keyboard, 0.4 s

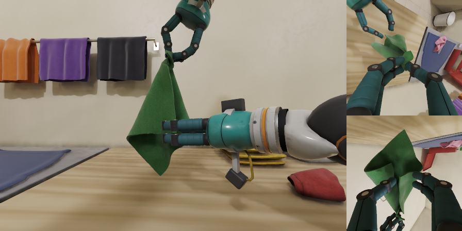R 10 31 306, -72 7 69, -69 1 -72, 34, tips 0 -26 146, 12 25 146, -12 25 146. L -1 -151 369, -46 89 -4, -87 -46 -15, 0, tips 0 9 145, 12 -7 145, -12 -7 145. Base. Head 6 0. Camera 956, 0 0 100, 100 0 0

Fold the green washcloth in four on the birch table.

-
